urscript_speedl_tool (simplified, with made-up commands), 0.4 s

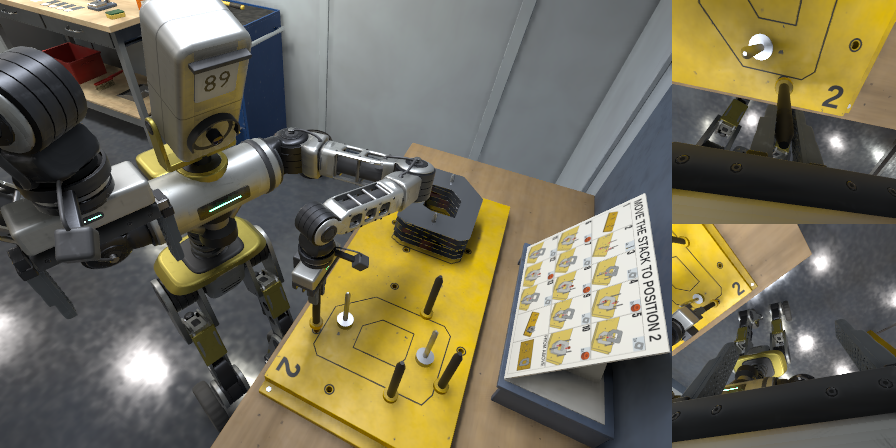R -224 348 260, 0 100 0, -74 0 -68, 110. L -13 665 460, 0 100 -1, -45 -1 -89, 18. Base. Camera 814, 3 70 71, 100 -4 0

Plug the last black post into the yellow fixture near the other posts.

right: speedl(in_tool([0.000, 0.000, 0.000, 0.00, 0.00, 0.00]), a=5)
right: rq_move(0)
left: speedl(in_tool([0.001, -0.001, 0.027, 0.03, -0.01, 0.00]), a=5)
left: rq_move(255)
set_base([0.000, 0.000, 0.000])
